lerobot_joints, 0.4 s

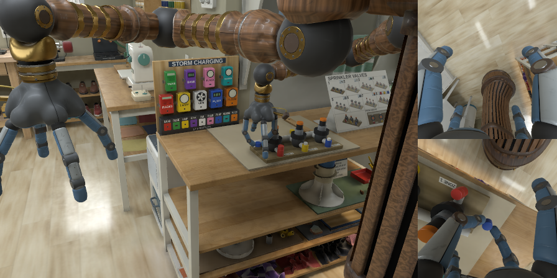R joints 53 74 -108 123 66 -84 21, 528 -176 91, 1 0 -100, 62 79 0, 21, tips 0 -19 178, 127 0 171, 0 22 179, -130 0 171. L joints -5 89 83 123 -93 -96 61, 376 625 326, -1 0 -100, 100 -1 -1, 195, tips 0 110 179, 110 0 179, 0 -110 179, -110 0 179. Torso joints 372. Camera -231 768 639, 68 -60 -41, -66 -75 0
{"right_j1.pos": 53.1, "right_j2.pos": 73.6, "right_j3.pos": -107.8, "right_j4.pos": 122.7, "right_j5.pos": 65.8, "right_j6.pos": -84.5, "right_j7.pos": 21.5, "right_grip.pos": 11, "right_thumb_x.pos": 0.0, "right_thumb_y.pos": -18.8, "right_thumb_z.pos": 178.3, "right_index_x.pos": 126.8, "right_index_y.pos": 0.2, "right_index_z.pos": 171.2, "right_middle_x.pos": 0.5, "right_middle_y.pos": 21.5, "right_middle_z.pos": 178.5, "right_ring_x.pos": -129.5, "right_ring_y.pos": 0.0, "right_ring_z.pos": 170.7, "left_j1.pos": -4.8, "left_j2.pos": 88.6, "left_j3.pos": 83.3, "left_j4.pos": 123.1, "left_j5.pos": -92.5, "left_j6.pos": -96.4, "left_j7.pos": 60.9, "left_grip.pos": 100, "left_thumb_x.pos": 0.0, "left_thumb_y.pos": 109.7, "left_thumb_z.pos": 178.9, "left_index_x.pos": 109.8, "left_index_y.pos": 0.0, "left_index_z.pos": 178.8, "left_middle_x.pos": 0.0, "left_middle_y.pos": -109.8, "left_middle_z.pos": 178.8, "left_ring_x.pos": -109.8, "left_ring_y.pos": 0.0, "left_ring_z.pos": 178.8, "t1.pos": 372.0}

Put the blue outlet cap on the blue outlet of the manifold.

{"right_j1.pos": 65.8, "right_j2.pos": 79.2, "right_j3.pos": -108.2, "right_j4.pos": 133.2, "right_j5.pos": 69.3, "right_j6.pos": -84.5, "right_j7.pos": 14.2, "right_grip.pos": 3, "right_thumb_x.pos": 0.0, "right_thumb_y.pos": -11.7, "right_thumb_z.pos": 175.3, "right_index_x.pos": 118.4, "right_index_y.pos": 0.2, "right_index_z.pos": 175.6, "right_middle_x.pos": 0.4, "right_middle_y.pos": 11.3, "right_middle_z.pos": 173.5, "right_ring_x.pos": -131.1, "right_ring_y.pos": 0.0, "right_ring_z.pos": 169.3, "left_j1.pos": -4.9, "left_j2.pos": 88.5, "left_j3.pos": 83.3, "left_j4.pos": 123.1, "left_j5.pos": -92.5, "left_j6.pos": -96.4, "left_j7.pos": 61.0, "left_grip.pos": 100, "left_thumb_x.pos": 0.0, "left_thumb_y.pos": 109.7, "left_thumb_z.pos": 178.9, "left_index_x.pos": 109.8, "left_index_y.pos": 0.0, "left_index_z.pos": 178.8, "left_middle_x.pos": 0.0, "left_middle_y.pos": -109.8, "left_middle_z.pos": 178.8, "left_ring_x.pos": -109.8, "left_ring_y.pos": 0.0, "left_ring_z.pos": 178.8, "t1.pos": 371.7}
